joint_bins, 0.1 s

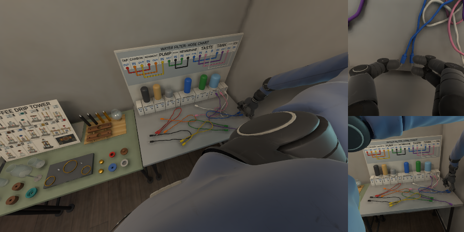R joints 34 100 -87 88 -28 6 91, 341 -959 69, 16 -7 -98, 98 -11 17, 26, tips 0 -25 158, 15 24 160, -15 23 160. Torso joints 875. Base. Head -34 52. Camera 112 -54 904, 51 -35 -79, -57 -82 -1

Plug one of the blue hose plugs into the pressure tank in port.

127 125 126 126 132 127 131 43 128 128 128 128 128 128 128 128 128 128 128 128 128 128 128
